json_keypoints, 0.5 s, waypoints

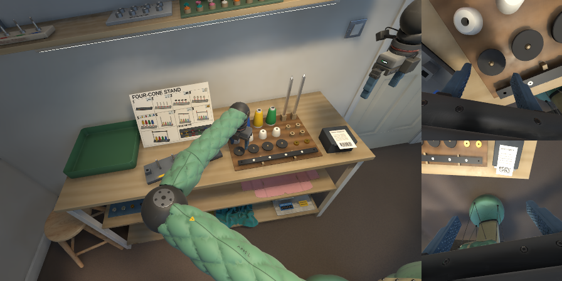R 579 -213 424, 0 0 -100, 0 -100 0, 110. L 842 151 78, 0 0 -100, -83 -56 0, 66. Base. Camera 271 464 855, 64 -19 -75, -39 -91 -11
{"right": {"points": [579.7, -212.8, 544.3, 579.5, -147.7, 424.3, 579.5, -277.7, 424.2]}, "left": {"points": [841.9, 151.6, 197.8, 806.5, 127.3, 77.7, 878.0, 175.7, 77.8]}, "base": [0.0, 0.0, 0.000]}

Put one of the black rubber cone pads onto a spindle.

{"right": {"points": [580.3, -212.6, 544.0, 580.1, -147.6, 424.0, 580.1, -277.6, 424.0]}, "left": {"points": [842.0, 151.7, 150.7, 806.6, 127.4, 30.7, 878.1, 175.8, 30.8]}}
